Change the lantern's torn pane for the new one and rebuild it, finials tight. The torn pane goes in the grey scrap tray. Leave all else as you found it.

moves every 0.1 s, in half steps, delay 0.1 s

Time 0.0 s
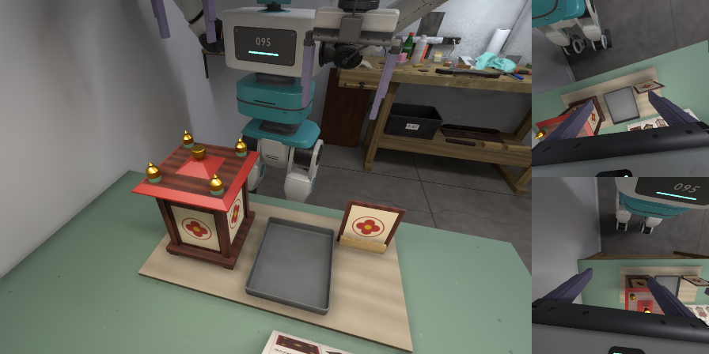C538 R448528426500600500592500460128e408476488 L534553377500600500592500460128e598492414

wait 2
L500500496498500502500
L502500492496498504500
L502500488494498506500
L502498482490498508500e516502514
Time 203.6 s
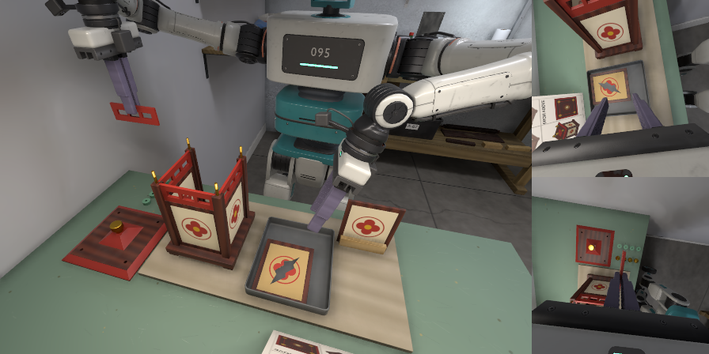C538 R418561393500600500525500597004e409519463 L528599347467594495524514596036e627520360

L616458521516502495500e599508555
L610476520514502496500
L599490517512500497500
L568500512510500497500
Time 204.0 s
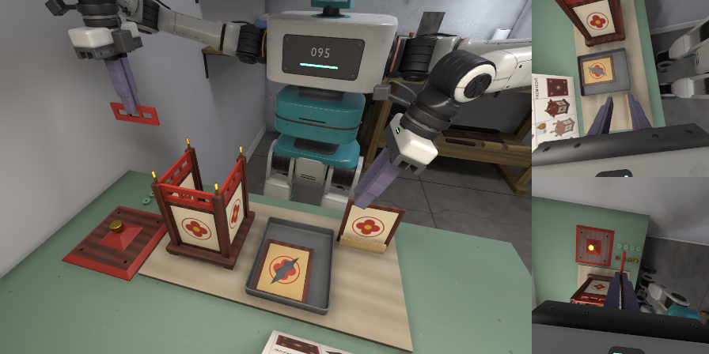C538 R418561393500600500525500597004e409519463 L552590352468595504525504597035e647524372

L539502507
L520502502502500496500
L512502500
hold
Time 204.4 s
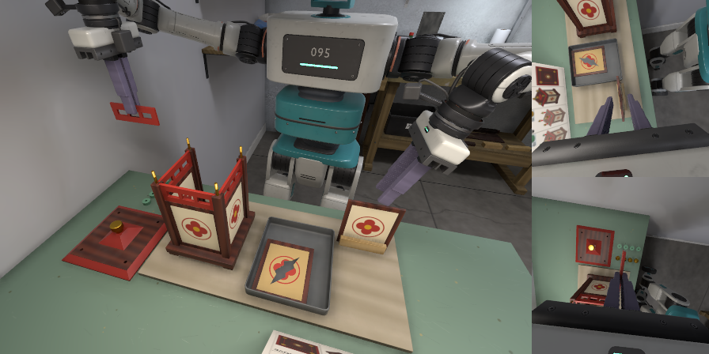C538 R418561393500600500525500597004e409519463 L560591353470595507525501597035e651526375

hold
hold
hold
hold
L499510498
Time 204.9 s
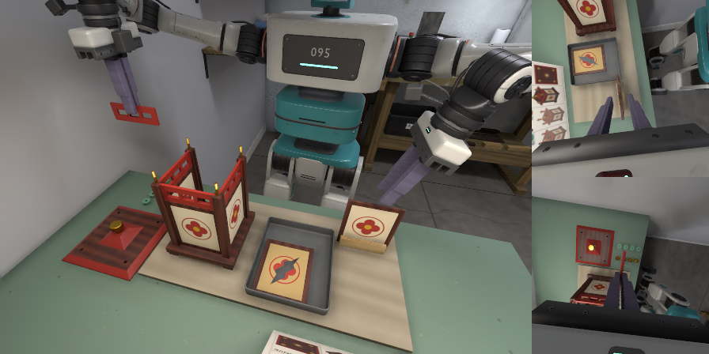C538 R418561393500600500525500597004e409519463 L560591353470595507525500597035e651526375

L499524498
L499540498
L499548498
L499540498
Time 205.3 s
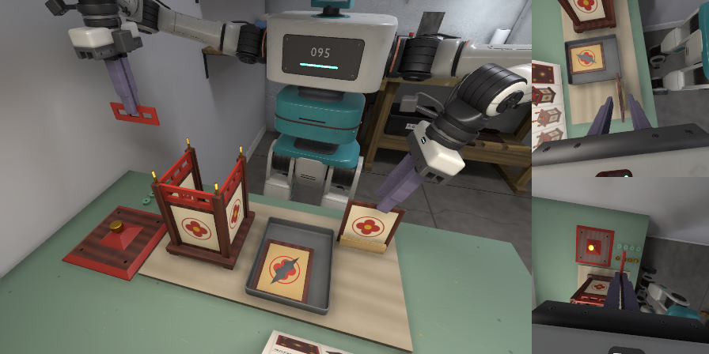C538 R418561393500600500525500597004e409519463 L560598353470595508525500597035e650528374

L500526500
L500514500
hold
hold
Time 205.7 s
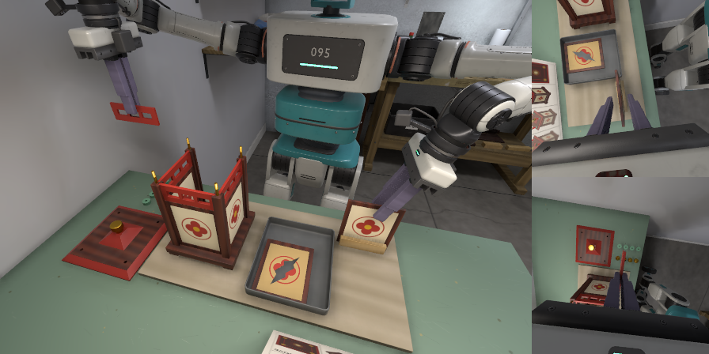C538 R418561393500600500525500597004e409519463 L560602353470595508525500597035e650529374

L500498500500500500466
hold
hold
hold
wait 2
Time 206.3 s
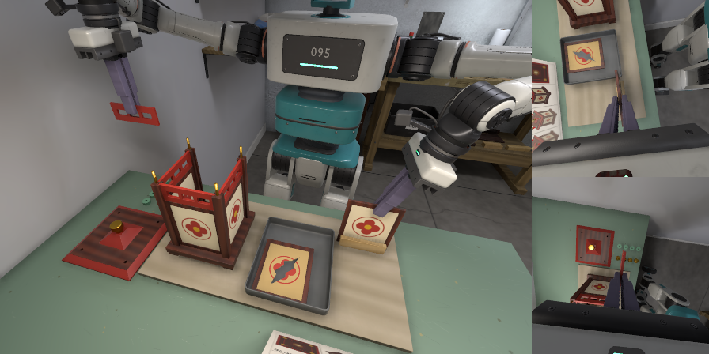C538 R418561393500600500525500597004e409519463 L560602353470595508525500597005e650529374

hold
hold
L500486500
L500470500e499486503
L500452500e500480504
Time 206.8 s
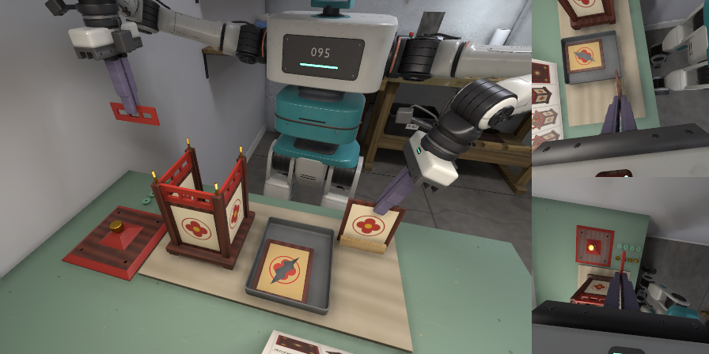C538 R418561393500600500525500597004e409519463 L560599353470595508525500597005e650528374

L496438500e497478502
L483434503
L466434509
L443432514
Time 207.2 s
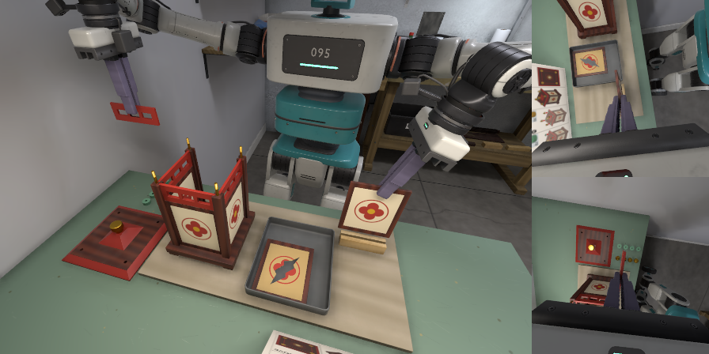C538 R418561393500600500525500597004e409519463 L556585354470595507525500597005e648522373

L423426519
L413422522e428440469
L411420523e422438475
L410416522e419440481
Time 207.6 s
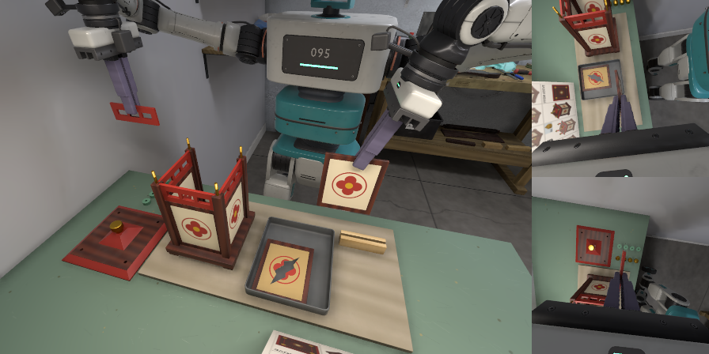C538 R418561393500600500525500597004e409519463 L539568358471595507525500597005e632510366

L410418522e416444488
L410418524e414448493
L408418523e411450500
L408422523e406452508
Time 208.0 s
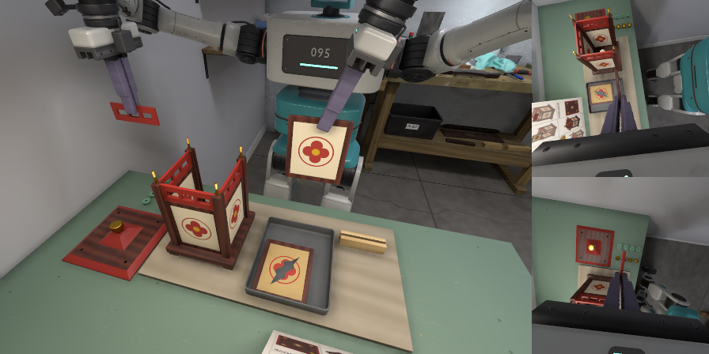C538 R418561393500600500525500597004e409519463 L521552363471595508525500597005e617501364

L404428523e403458514
L396440525e396466518
L388456528e390474522
L384474528e387484526
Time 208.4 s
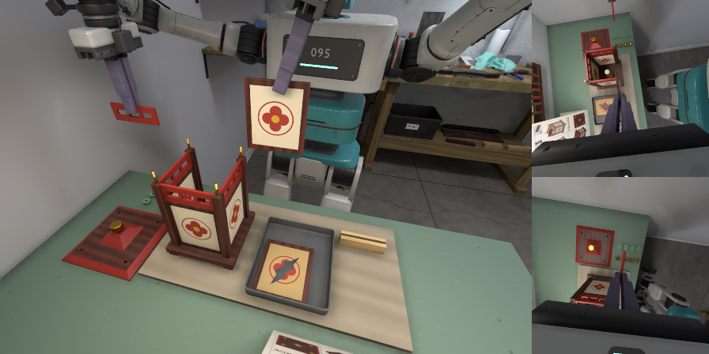C538 R418561393500600500525500597004e409519463 L496537369471595508525500597005e589490369

L384486528e386496532
L392496526499502503500e394506534
L406500522
L437504515
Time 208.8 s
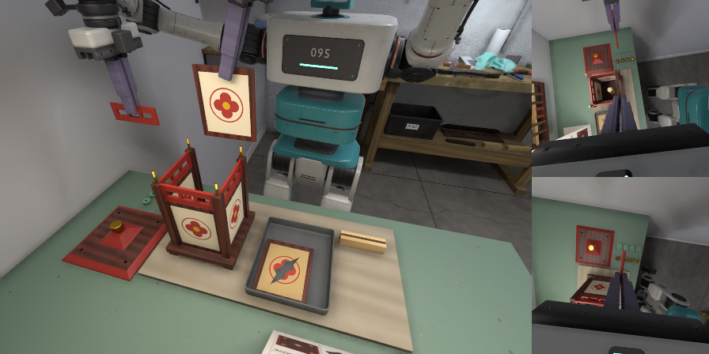C538 R418561393500600500525500597004e409519463 L473535375471595508526499596005e565491376

L466506506
L487504501
L493502500
hold
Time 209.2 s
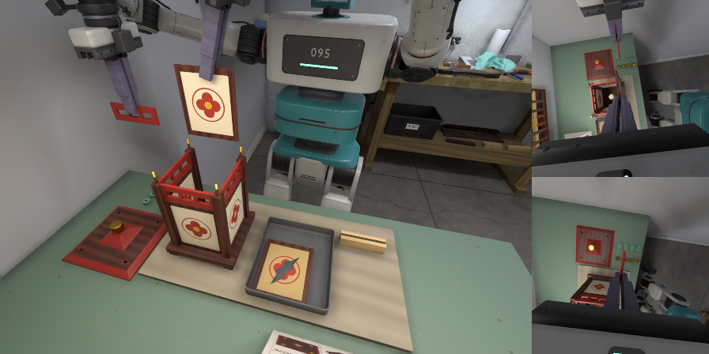C538 R418561393500600500525500597004e409519463 L468536376470595508526500597005e560492378

hold
hold
hold
hold
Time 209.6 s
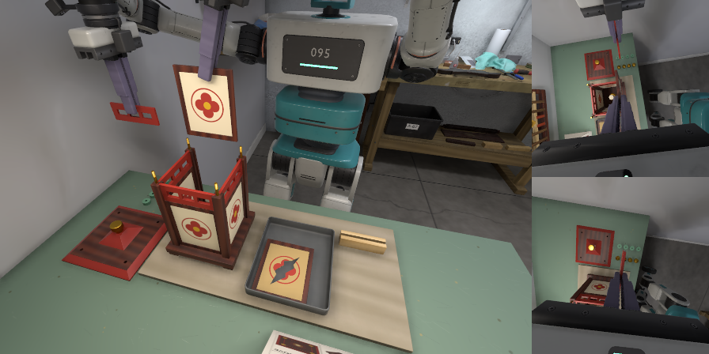C538 R418561393500600500525500597004e409519463 L468536376470595508526500597005e560492378

hold
L500510500
L501522502
L500536500
L502544499
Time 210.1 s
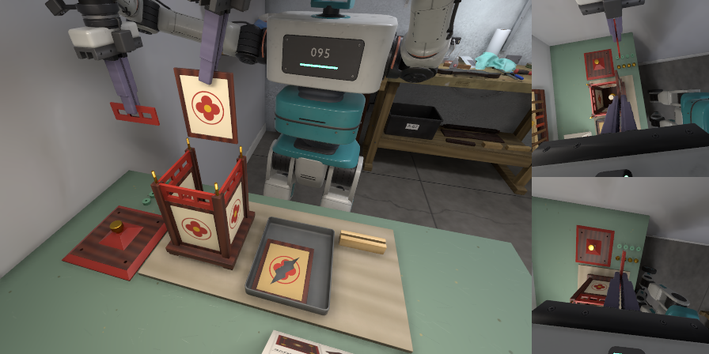C538 R418561393500600500525500597004e409519463 L468539376470595508526500597005e561493376

L502538499
L500524500
L500516500
L500512500
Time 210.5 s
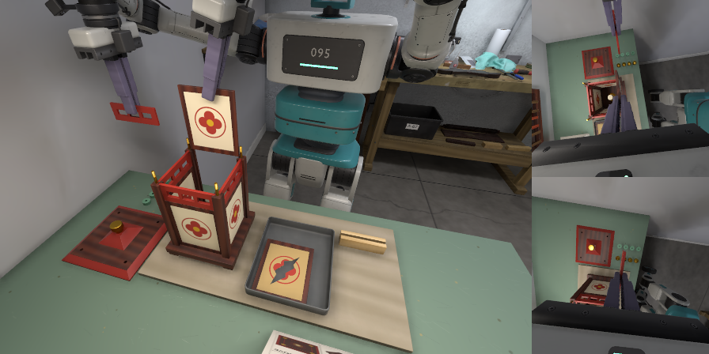C538 R418561393500600500525500597004e409519463 L468546376470595508526500597005e562495374

L500506500
hold
hold
L500514500
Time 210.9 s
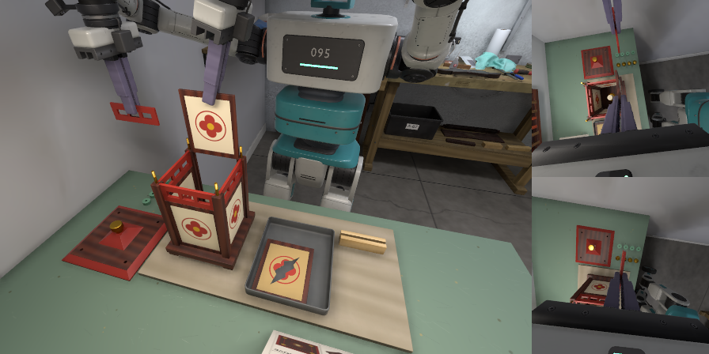C538 R418561393500600500525500597004e409519463 L468548376470595508526500597005e562495374

L500530500
L500554500
L500572500
L500584500e501522483
